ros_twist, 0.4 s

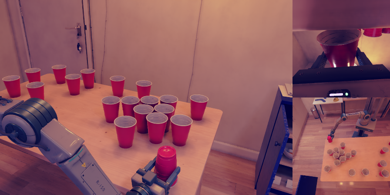R 601 -471 84, 97 19 15, -20 98 0, 73. Base. Camera 133 -866 620, 62 66 -43, 74 -67 3

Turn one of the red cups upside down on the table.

twist: {linear: {x: -0.004, y: 0.000, z: -0.024}, angular: {x: 0.00, y: 0.00, z: 0.00}}
gripper: {position: 0.072}
cmd_vel: {linear: {x: 0.000, y: 0.000}, angular: {z: 0.000}}
